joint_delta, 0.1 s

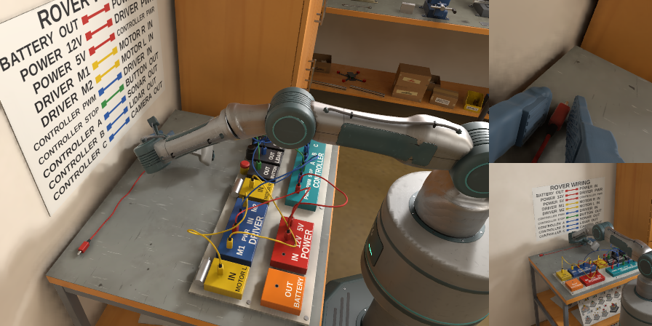R joints -4 79 44 -74 69 -65, 830 -162 19, 23 -88 -41, -96 -27 4, 20. Torso joints 53. Base. Camera 391 710 726, 16 -75 -65, -97 -25 5

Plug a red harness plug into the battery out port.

R500502496501501498480 B500500500
